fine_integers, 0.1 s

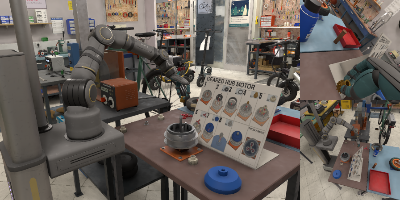R 568 -6 170, 1 0 -100, 43 -91 1, 10, tips 12 27 104, 17 50 105, 3 49 105. Base. Camera -260 -860 520, 57 77 -29, 80 -60 -4
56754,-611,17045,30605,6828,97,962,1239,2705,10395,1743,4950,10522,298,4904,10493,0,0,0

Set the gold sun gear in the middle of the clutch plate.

52516,-2789,21017,30709,5874,-53,0,1430,3811,10034,1690,4087,10222,331,4561,10360,-2,11,5
